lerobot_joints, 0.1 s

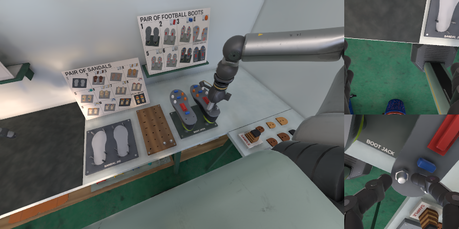R joints 124 64 -132 118 -74 7 -162, 441 -366 152, 0 0 -100, 52 -85 0, 24, tips 0 -22 145, 23 103 128, 0 20 146, -23 103 129. L joints -15 133 16 109 -71 37 -142, 453 424 333, 0 0 -100, 0 -100 0, 126, tips 0 76 145, 23 -74 147, 0 -74 147, -23 -74 147. Torso joints 760. Base. Head -21 53. Camera 123 -27 660, 56 -22 -80, -36 -93 0
{"right_j1.pos": 124.5, "right_j2.pos": 64.4, "right_j3.pos": -132.5, "right_j4.pos": 118.3, "right_j5.pos": -73.6, "right_j6.pos": 7.4, "right_j7.pos": -161.8, "right_grip.pos": 19, "right_thumb_x.pos": 0.0, "right_thumb_y.pos": -21.6, "right_thumb_z.pos": 145.2, "right_index_x.pos": 23.0, "right_index_y.pos": 103.1, "right_index_z.pos": 128.4, "right_middle_x.pos": 0.0, "right_middle_y.pos": 19.7, "right_middle_z.pos": 146.1, "right_ring_x.pos": -23.0, "right_ring_y.pos": 102.7, "right_ring_z.pos": 128.9, "left_j1.pos": -14.9, "left_j2.pos": 133.0, "left_j3.pos": 16.1, "left_j4.pos": 109.1, "left_j5.pos": -70.5, "left_j6.pos": 37.3, "left_j7.pos": -142.3, "left_grip.pos": 100, "left_thumb_x.pos": 0.0, "left_thumb_y.pos": 75.7, "left_thumb_z.pos": 144.9, "left_index_x.pos": 23.0, "left_index_y.pos": -74.1, "left_index_z.pos": 146.5, "left_middle_x.pos": 0.0, "left_middle_y.pos": -74.1, "left_middle_z.pos": 146.5, "left_ring_x.pos": -23.0, "left_ring_y.pos": -74.1, "left_ring_z.pos": 146.5, "t1.pos": 759.8, "forward.pos": 0.0, "left.pos": 0.0, "turn_left.pos": 0.0, "pan.pos": -21.0, "tilt.pos": 53.0}

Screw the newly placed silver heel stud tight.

{"right_j1.pos": 124.1, "right_j2.pos": 64.5, "right_j3.pos": -132.6, "right_j4.pos": 118.5, "right_j5.pos": -73.1, "right_j6.pos": 6.6, "right_j7.pos": -167.6, "right_grip.pos": 19, "right_thumb_x.pos": 0.0, "right_thumb_y.pos": -21.7, "right_thumb_z.pos": 145.4, "right_index_x.pos": 23.0, "right_index_y.pos": 103.4, "right_index_z.pos": 128.6, "right_middle_x.pos": 0.0, "right_middle_y.pos": 19.2, "right_middle_z.pos": 146.1, "right_ring_x.pos": -23.0, "right_ring_y.pos": 102.6, "right_ring_z.pos": 129.0, "left_j1.pos": -14.9, "left_j2.pos": 133.0, "left_j3.pos": 16.1, "left_j4.pos": 109.1, "left_j5.pos": -70.6, "left_j6.pos": 37.3, "left_j7.pos": -142.3, "left_grip.pos": 100, "left_thumb_x.pos": 0.0, "left_thumb_y.pos": 75.7, "left_thumb_z.pos": 144.9, "left_index_x.pos": 23.0, "left_index_y.pos": -74.1, "left_index_z.pos": 146.5, "left_middle_x.pos": 0.0, "left_middle_y.pos": -74.1, "left_middle_z.pos": 146.5, "left_ring_x.pos": -23.0, "left_ring_y.pos": -74.1, "left_ring_z.pos": 146.5, "t1.pos": 760.0, "forward.pos": 0.0, "left.pos": 0.1, "turn_left.pos": 0.0, "pan.pos": -21.0, "tilt.pos": 53.0}
